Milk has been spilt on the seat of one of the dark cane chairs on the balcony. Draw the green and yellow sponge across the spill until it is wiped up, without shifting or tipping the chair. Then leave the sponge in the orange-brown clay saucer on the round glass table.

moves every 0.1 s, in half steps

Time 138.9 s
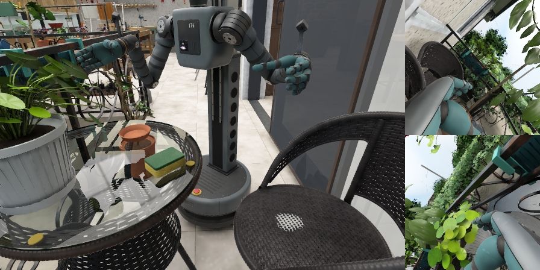C527 R415520445527498404406520473096t515488623i521606624m504606625r487607622l472604602e431568541 L540529387409502458458504590096t515512623i521394624m504394625r487393622l472396602e573555491

R500500502 L500500502
L492510502502502498500
L480526502507504495500
L465548501512506489500
L451568499515510485500
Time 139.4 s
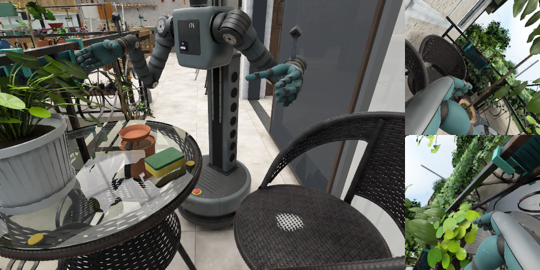C527 R415520445527498404406520473096t515488623i521606624m504606625r487607622l472604602e431568541 L534537387408510462461500592096t515512623i521394624m504394625r487393622l472396602e573555491

L443578499519512484500
L439580500521512482500
L437578502521512480500
L436576504521512480500
L434572505520510478500
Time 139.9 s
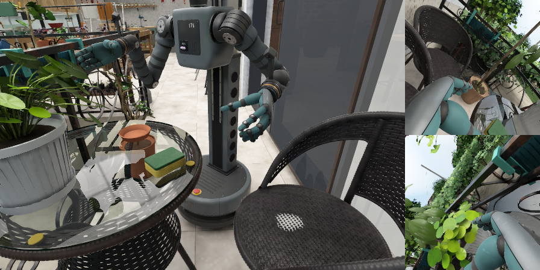C527 R415520445527498404406520473096t515488623i521606624m504606625r487607622l472604602e431568540 L517561387408532477471487595096t515512623i521394624m504394625r487393622l472396602e575555485

L432572507521510473500
L430568507521510471500
L432562507519508470500
L436554506516504468500
L438544506516502466500
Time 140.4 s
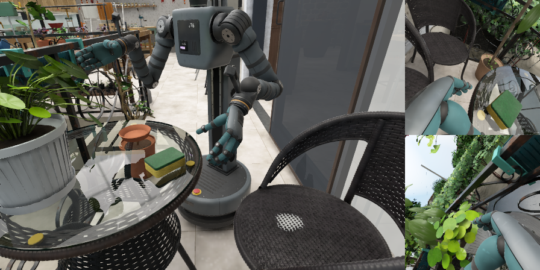C527 R415520445527498404406520473096t515488623i521606624m504606625r487607622l472604602e431568540 L498579389420559491473477593096t515512623i521394624m504394625r487393622l472396602e567564473

L442530505514498467500
L447518502510494466500
L455502501506490466500
L461488499502486467500
L463474499498482470500
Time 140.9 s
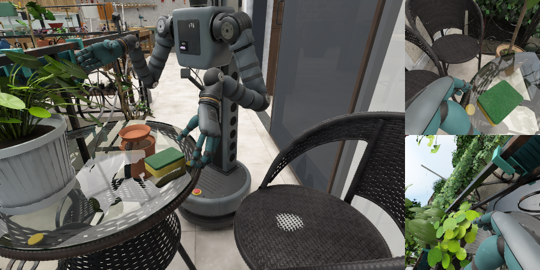C527 R415520445527498404406520473096t515488623i521606624m504606625r487607622l472604602e431569540 L486581389444582489457482588096t515512623i521394624m504393625r487393622l472396602e550571455

L471460499497478474500
L482448503494474479500
L489440506488472482500
L491444506488474488500e413502492
L495460507493480493500e406512530
